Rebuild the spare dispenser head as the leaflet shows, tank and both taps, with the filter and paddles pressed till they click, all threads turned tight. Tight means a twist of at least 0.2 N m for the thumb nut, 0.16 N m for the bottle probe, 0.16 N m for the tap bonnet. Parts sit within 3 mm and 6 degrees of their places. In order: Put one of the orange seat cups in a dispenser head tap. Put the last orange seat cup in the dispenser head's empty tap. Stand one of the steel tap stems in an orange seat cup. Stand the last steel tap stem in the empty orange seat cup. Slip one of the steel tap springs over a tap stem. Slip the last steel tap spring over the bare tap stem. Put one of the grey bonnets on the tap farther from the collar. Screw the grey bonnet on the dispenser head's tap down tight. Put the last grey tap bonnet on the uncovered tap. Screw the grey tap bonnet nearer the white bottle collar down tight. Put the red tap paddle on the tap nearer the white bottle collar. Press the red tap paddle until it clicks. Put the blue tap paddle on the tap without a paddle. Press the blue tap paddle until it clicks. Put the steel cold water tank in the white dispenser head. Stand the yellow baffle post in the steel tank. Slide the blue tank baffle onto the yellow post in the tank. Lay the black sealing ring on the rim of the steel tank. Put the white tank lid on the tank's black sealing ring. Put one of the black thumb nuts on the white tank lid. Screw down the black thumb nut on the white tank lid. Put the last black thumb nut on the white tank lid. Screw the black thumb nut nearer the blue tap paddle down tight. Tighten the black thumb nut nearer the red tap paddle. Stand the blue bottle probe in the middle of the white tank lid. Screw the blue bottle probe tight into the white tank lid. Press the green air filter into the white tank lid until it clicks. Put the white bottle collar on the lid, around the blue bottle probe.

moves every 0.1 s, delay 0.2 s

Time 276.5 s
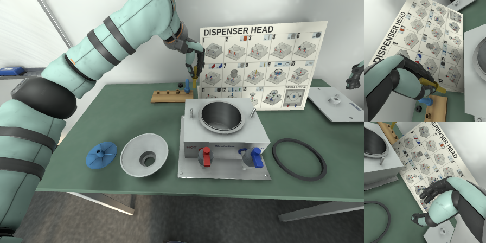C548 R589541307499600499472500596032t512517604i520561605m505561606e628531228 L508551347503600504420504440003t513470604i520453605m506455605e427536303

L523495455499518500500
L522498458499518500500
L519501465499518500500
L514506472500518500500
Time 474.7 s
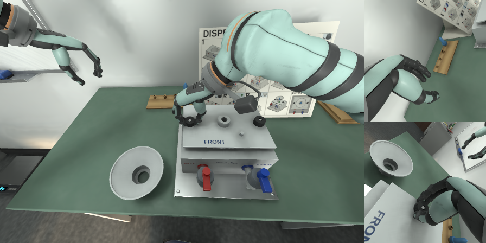C549 R499561307500600500404500529017t510522604i520550605m505554606e588539280 L436539329500600500445500417031t513482605i520439605m505439605e375522260

R501498501500519500500t509529488i498487494m500484492
R502498502501519500500
R502498502501519500500t511529488i497489495m499483491
R502498501500519500500t512529488m497482491
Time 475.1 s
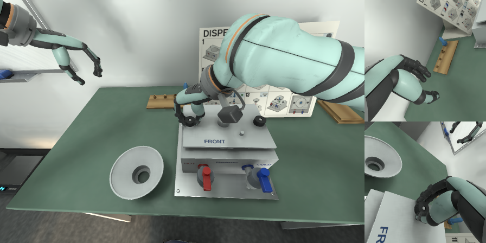C549 R499561307500600500416500554015t507523604i521547604m507555606e589534279 L436539329500600500445500417031t513482605i520439605m505439605e375522260

R502498502500519500500
R502498501500519500500t515529488
R502498501500520500500t517529488i496488495
R502498501501518499500
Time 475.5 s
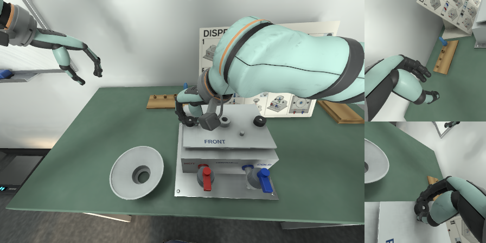C549 R499561307500600500434500575015t504524603i521548604m507555605e588528278 L436539329500600500445500417031t513482605i520439605m505439605e375522260

R502498501501512499500t520529488
hold
R505498502t504526488i498488495m497479490
Rt494511495i498488496m498484494
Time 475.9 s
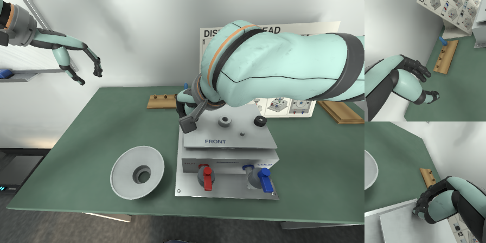C549 R499561307500600500447500585000t523541598i519544603m506551604e586524278 L436540329501600500445500417031t513482605i520439605m505439605e376522260

R503498498500500500500
Rt494512494i497488495m497485493
Rt495514493i498486494m497484493
R505499498m498483492
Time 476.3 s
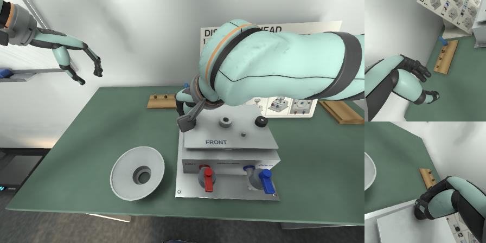C549 R498561307500600500447500585000t522541599i517544605m506550605e585524278 L436539329500600500445500417031t513482605i520439605m505439605e376522260

Ri501484493
hold
hold
Rt494514492i497484493m495484492
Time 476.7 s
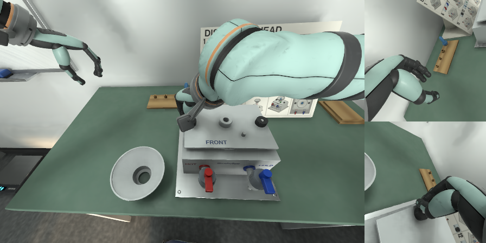C549 R498561307500600500447500585000t523542599i519545605m509548605e586524278 L436540329500600499445500417031t513482605i520439605m505439605e376521259

R504499496500500500500t496512493i497485494
Rt495501498i498495498m496492495
Rt493483503i496508501m497505499
Rt491473504i496517501m497513500
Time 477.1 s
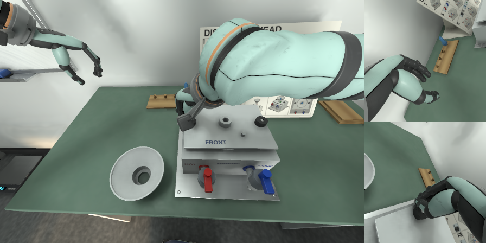C549 R498561307500600500448500585000t524541599i524546606m509548606e586523278 L436539328500600500445500417031t513482605i520439605m505439605e376521259

Rt490470505i500516502m499514500
Rt488467506i500512500m499511500
Rt487476502m500504500
Rt495495501
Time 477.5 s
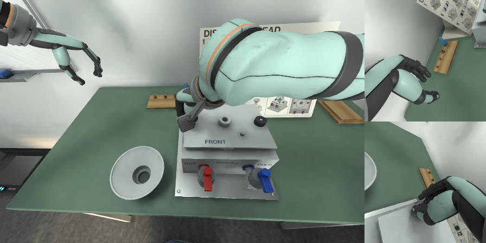C549 R499561307500600500448500585034t516516603i521562608m506562605e585524278 L436539329500600500445500417031t513482605i520439605m505439605e375522260

Rt500505500i500500499m500499500
Rt503509500m500499500
hold
Rt501503500
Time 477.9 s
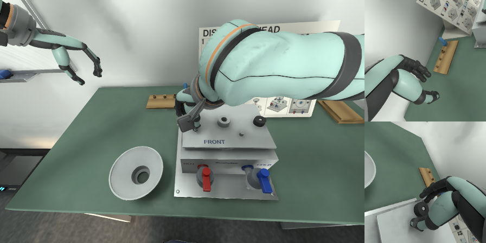C549 R498561307500600500447500585038t511513604i520563606m506563605e585524278 L436539329500600500445500417031t513482605i520439605m505439605e375522260

Rt500502501i500499499
hold
hold
hold
hold
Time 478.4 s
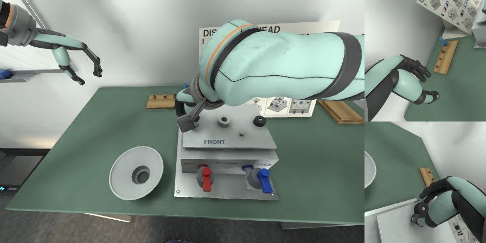C549 R498561307500600500447500585033t512516605i520562605m506562605e585524278 L436539329500600500445500417031t513482605i520439605m505439605e375522260

R500499498
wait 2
R504498499t501500500
R508497500t501503500i500498500m500497500
Rt501505500i500495500m500495500
R503498499t500505500
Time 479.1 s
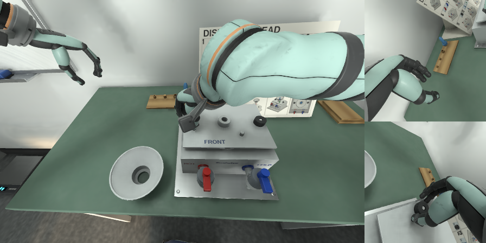C549 R500561307500600500447500585032t512517605i520562605m505561605e586524278 L436539329500600500445500417031t513482605i520439605m505439605e375522260

Rt500505500i500495500m500495500
Rt500505500i500495500m500495500
Rt500505500i499500500m500495500
Rt500506498i499497499m500498499
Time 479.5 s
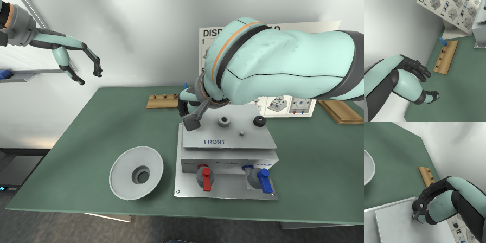C549 R500561307500600500447500585021t513522605i520556606m506555605e587524277 L436539329500600500445500417031t513482605i520439605m505439605e375522260

Rt502520493i498490497m499491496
Rt504532485i498483494m499485492
Rt503526490i498486496m499488495
Rt503526490i498485496m500488495
Rt504529488i498484495m500486494
R501498499500502500500t504532484i498482493m500484492
R501498499500507500500t505533483
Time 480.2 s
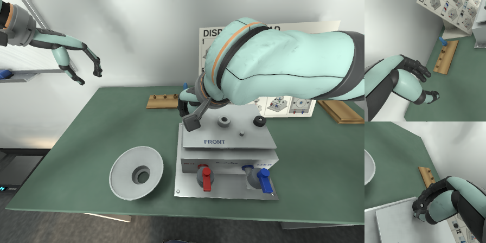C549 R500561307500600500447500585018t512524604i520555605m505554605e587524277 L436539329500600500445500417031t513482605i520439605m505439605e375522260

R500498499500513500500
R500498499501516500500t505534483m498483492
R500498499501518500500t506535482
R501498499500518500500t508535482
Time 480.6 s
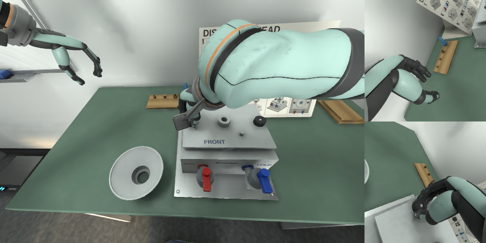C549 R500561307500600500463500593017t510525604i522553605m508555605e584519277 L436539329500600500445500417031t513482605i520439605m505439605e375522260

R501498500500518500500
R501498500500518500500t511532485i495486495m496483492
R501498500500516500500t513535482i495484494m496482491
R501498500500509499500
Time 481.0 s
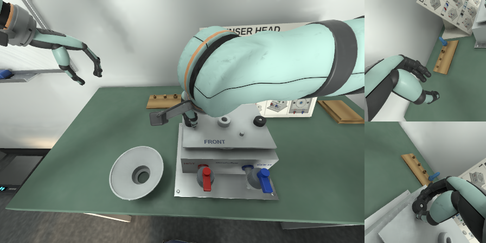C549 R500561308500600500489500599016t506525603i522553605m508555605e578512277 L436539329500600500445500417031t513482605i520439605m505439605e375522260

Rt515535481
Rt516535481i496483493m499484492
hold
R501499499
Rt518535481
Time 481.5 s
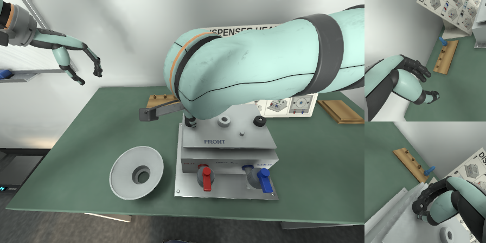C549 R500561308501600500497500600015t506526603i520553605m504553604e575510276 L436539329500600500445500417031t513482605i520439605m505439605e375522260

hold
hold
R501499499500500500500
Rt519536480
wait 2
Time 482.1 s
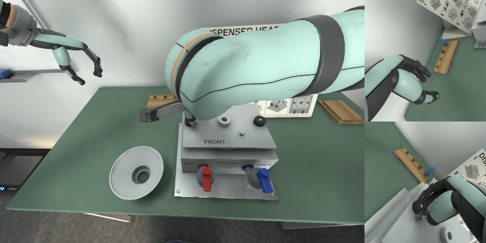C549 R500561308500600500496500600015t507526603i520554605m504553604e576510277 L436539329500600500445500417031t513482605i520439605m505439605e375522260

Rt518535481m500485493
Rt510518494i498491497m500493497
Rt500499500i500500501m501500500
Ri500501500m500501500
Rt501499500i500502500m500502500
Rt501499500i500502499m499502500
Rt501497500i500503500m500503500
Rt504492500i500507500m500506500
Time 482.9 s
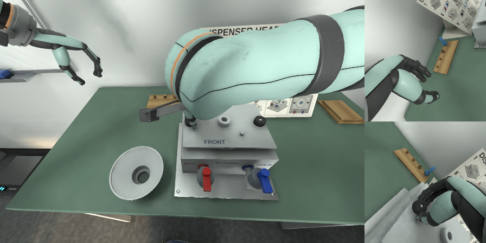C549 R500561308501600500496500600020t506523604i520556605m504555605e575510276 L436539329500600500445500417031t513482605i520439605m505439605e375522260

Rt506493500i500506500m501505500
Rt505496501i500502500
Rt503500501
R501491499 L506498502t500506500i500495500m500494500
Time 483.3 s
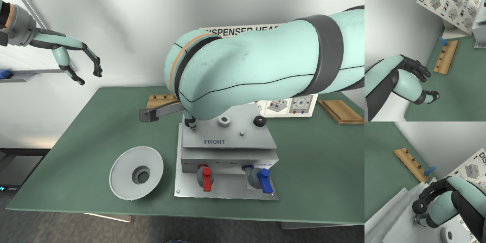C549 R500561307501600500497500600032t510516604i520562605m504560605e575510276 L436539329500600500445500417031t513482605i520439605m505439605e375522260

R501480499500501500500t501501500 L515499508500499500500
R508472499500500500500t501501500 L524499514500497500500
R519467499500497501500 L532500520501495500500
R533469498500495501500 L539501524501493500500
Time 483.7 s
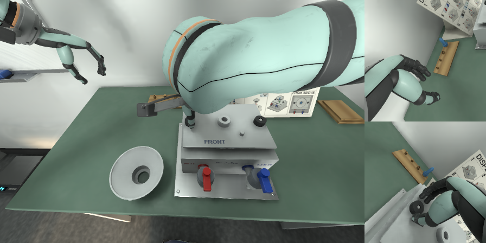C549 R501556308501600500497500600031t512517604i520561605m505561605e577506274 L440540332500600499446500416040t513487605i520435605m505434605e379523267

R544475498500495500500 L543502526501492500500
R550481498500495500500 L544503527501493500500
R552485497499495499500 L543505527501493500500
R552489498499496499500 L542507526501493500500
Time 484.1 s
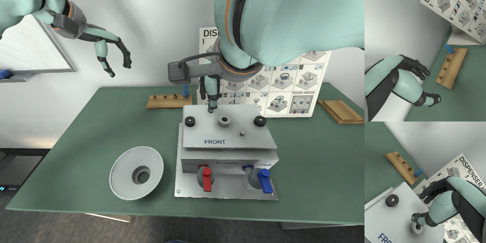C549 R519543307499600501489499599031t512518604i520561605m505561605e594506265 L459541345500600499456499410042t513488605i520434605m505433605e392524283

R552492498500497500500 L542508526501493500500
R553494497500497500500 L541511526501492500500
R553495498500496499500 L541514526502492500500
R552496498500496499500 L539519525502492500500
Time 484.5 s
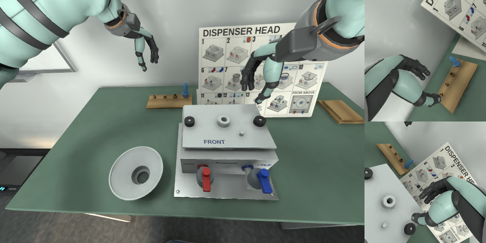C549 R539540307500600500484499599031t512518604i520561605m505561605e612512251 L475545355500600498464499407042t513488605i520434605m505433605e410525295

R552497498499497500500 L537523524502491500500
R552497498499497500500 L531527520501491500500
R552498498500496499500 L523530515501492500500
R549498498500496499500 L514529509502493499500
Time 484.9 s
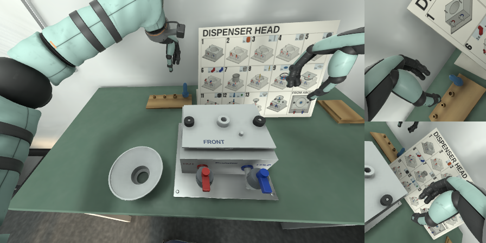C549 R565539306499600500478500597031t512518604i520561605m505561605e622518235 L493556368499600499478498402042t513488605i520434605m505433605e429528302

R544498498500497499500 L506524504502496499500
R536498498500498499500 L500515501
R527498498500498499500 L499504499500499500500
R516498499
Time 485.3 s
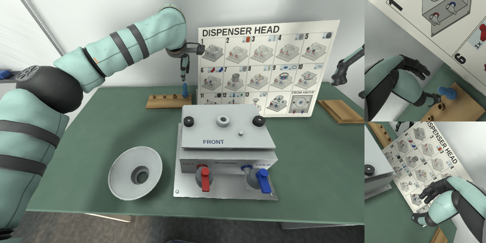C549 R583539306500600500473500596031t512518604i520561605m505561605e625520223 L497566371500600500485500401042t513488605i520434605m505433605e433534303

L499499499
hold
R498498499
L498498499
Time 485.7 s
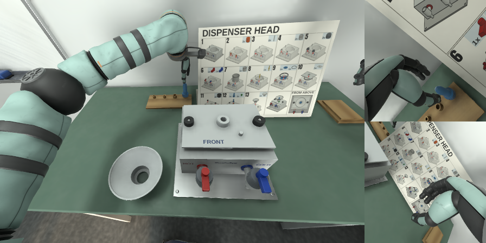C549 R590539306500600500472500596031t512518604i520561605m505561605e626520221 L497567371500600500486500401042t513488605i520434605m505433605e434534303

hold
hold
R497498499 L497498499
hold
hold
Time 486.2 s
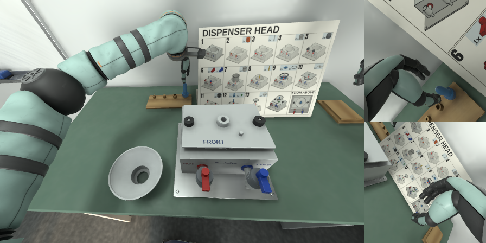C549 R590539306500600500472500596031t512518604i520561605m505561605e626520221 L497567371500600500486500401042t513488605i520434605m505433605e433534303

L499498498
hold
L499501499
L499513499
L499525498
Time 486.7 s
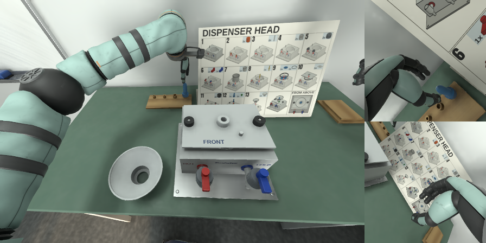C549 R589539306500600500472500596031t512518604i520561605m505561605e626520221 L497567371500600500486500401042t513488605i520434605m505433605e433534303

L499533498e498516501
L499535499e500517501
L499528499501501499500e500516501
R499498499 L499519499
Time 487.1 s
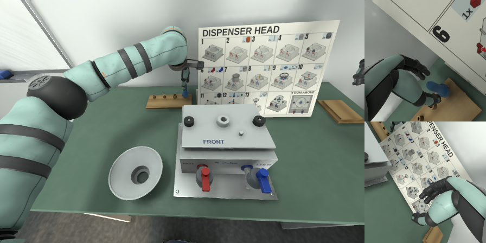C549 R589539306500600500472500596031t512518604i520561605m505561605e626520221 L497579371500600500486500401042t513488605i520434605m505433605e432540304

L499508498500500500500
L499501498
hold
Lt500495500i500504500m500503500
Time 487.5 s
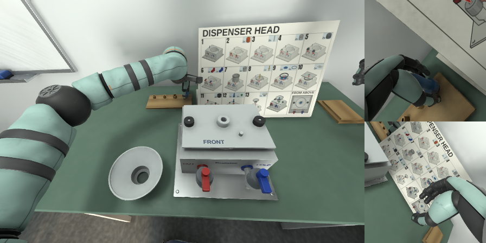C549 R589539306500600500472500596031t512518604i520561605m505561605e626520221 L497587371500600500485500401042t513488605i520434605m505433605e432543304

Lt500493500i500505500m500505500
Li500505500
Lt500494500i500505500m500505500
Lt500495500i500505500m500505500
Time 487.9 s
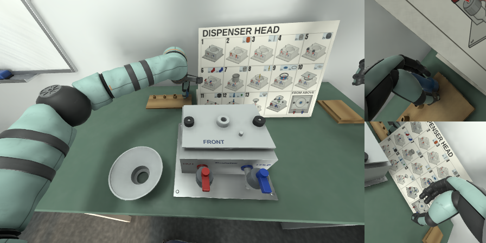C549 R589539306500600500472500596031t512518604i520561605m505561605e626520221 L497587371500600500485500401032t513483605i520438605m505437605e431543304

Lt499495500i500505500m500505500
Lt499495500i500505500m500505500
Lt500500499i500501500m500505500
Lt500498499i499502500m501500500
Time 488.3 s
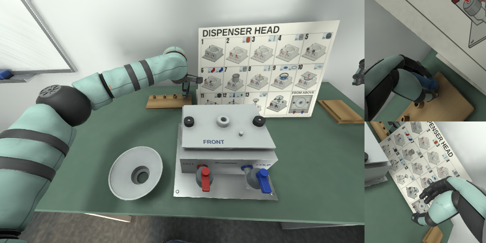C549 R589539306500600500472500596031t512518604i520561605m505561605e626520221 L497587371500600500485500401024t513479605i520443606m505442605e431543304

Lt501493498i499503499m500501499
Lt501487497i499505498m500503498
Lt501485496i499507498m500505498
Lt501487497
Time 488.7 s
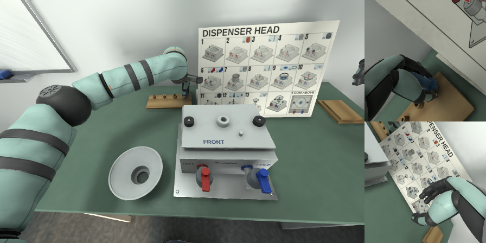C549 R589539306500600500472500596031t512518604i520561605m505561605e626520221 L497587371500600500485500401022t513478604i520443605m505443605e431543304

Lm500505498
hold
hold
L499488499
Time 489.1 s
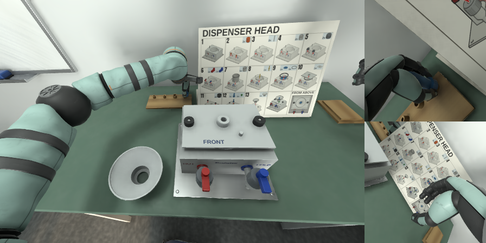C549 R589539306500600500472500596031t512518604i520561605m505561605e626520221 L497587371500600500485500401021t513477604i520443605m505443605e431543304

L499478496
L499470487
L500465477500499500500
L502463469500497500500
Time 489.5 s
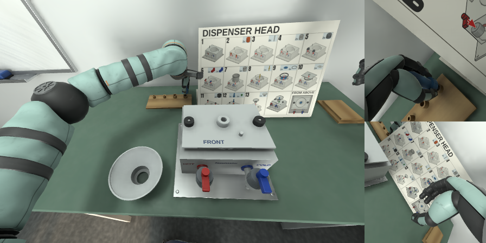C549 R589539306500600500472500596031t512518604i520561605m505561605e626520221 L497577367500600500485500401021t513477604i520443605m505443605e430539303

L504464463500495500500
L506466460499495500500
L508469459499495500500
L510472457499495501500
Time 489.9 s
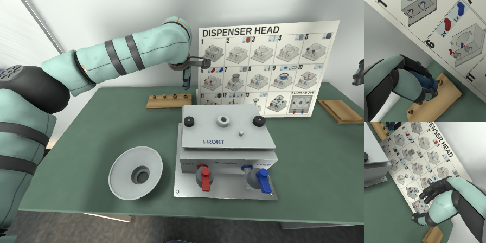C549 R589539306500600500472500596031t512518604i520561605m505561605e626520221 L499564353501600501491501400021t513477604i520443605m505443605e427529302

L511475455499495501500
L513479453499495500500
L514482452499495500500
L515484452499494500500
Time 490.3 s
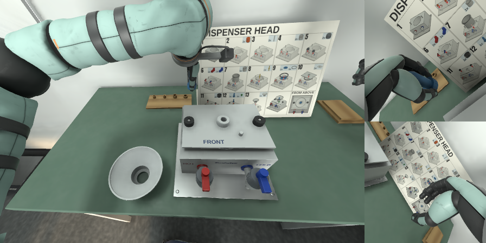C549 R589539306500600500472500596031t512518604i520561605m505561605e626520221 L504554334500600501499501400021t513477604i520443605m505443605e429516299

L517487452499494501500
L519491452499493501500
L520495454499492500500
L521502465499491500500
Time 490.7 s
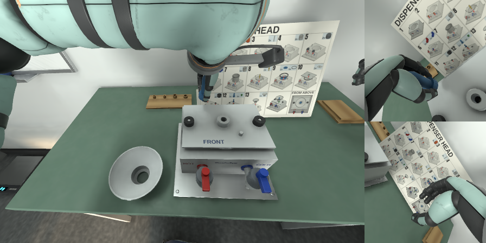C549 R589539306500600500472500596031t512518604i520561605m505561605e626520221 L512549314500600501508501400021t513477604i520443605m505443605e439502293

L521509478499490500500
L514510496499492500500
L506508509499496500500t500488497
L500504509500498500500
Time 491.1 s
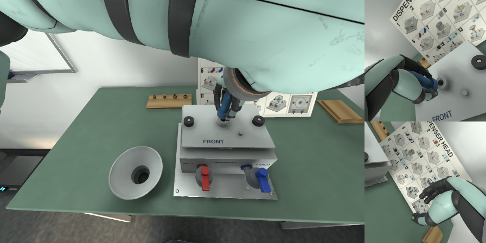C549 R589539306500600500472500596031t512518604i520561605m505561605e625520222 L520552305499600500522500402021t513477604i520443605m505443605e452496288

hold
hold
hold
hold
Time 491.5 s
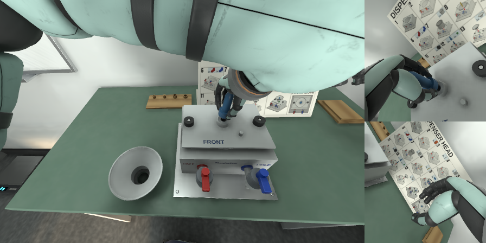C549 R589539306500600500472500596031t512518604i520561605m505561605e626520221 L521553307499600500523500403021t512477604i520444605m505443605e453498288

hold
L499499500
hold
L499499499
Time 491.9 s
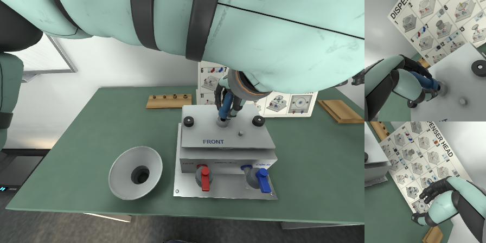C549 R589539306500600500472500596031t512518604i520561605m505561605e626520222 L521553307499600500523500403021t512477604i520444605m505443605e453498288

hold
L499499499
hold
L499500499
L500501499
L500502499
L499503499
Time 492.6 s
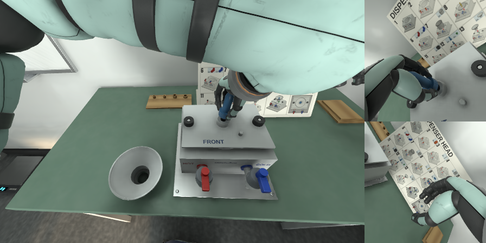C549 R589539306500600500472500596031t512518604i520561605m505561605e626520222 L521554307499600500523500403021t512477604i520444605m505443605e453498289

L499502499
L499501499
hold
hold
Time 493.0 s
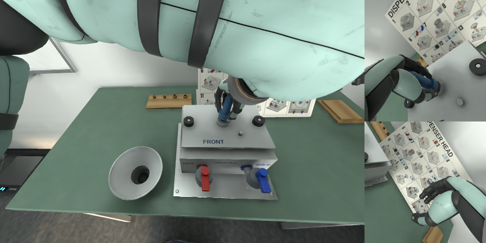C549 R589539306500600500472500596031t512518604i520561605m505561605e626520222 L521556307499600500523500403021t512477604i520444605m505443605e453499289

L499499499
hold
hold
L498499500500500499500
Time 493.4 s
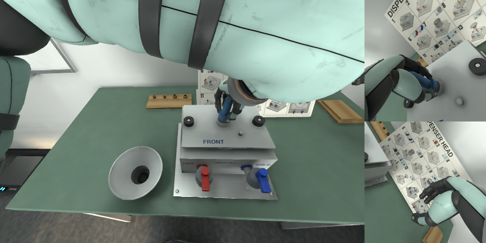C549 R589539306500600500472500596031t512518604i520561605m505561605e626520222 L521556307499600500523500403021t512477604i520444605m505443605e453499289

L498500500500504499500t501487496m500506498
L498500500500523500500
L499500500500543500500t501486496e464542528
L498500500500552499500
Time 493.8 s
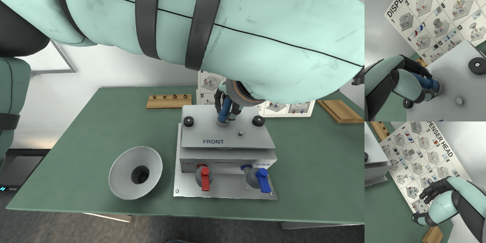C549 R589539306500600500472500596031t512518604i520561605m505561605e626520222 L521556307500600500516500401021t512477604i520444605m505443605e449502292

L498500500500553499500
L499499500500553500500
L499499500500554500500e479557511
L499499500500554499500
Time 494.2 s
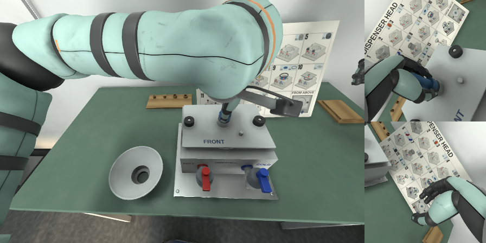C549 R589539306500600500472500596031t512518604i520561605m505561605e626520222 L521556307500600500443499418020t513477604i520444605m505444604e434524302

L499500501500554499500
L500500500499554500500
L500499500499554500500e521525503
L500499500500553499500
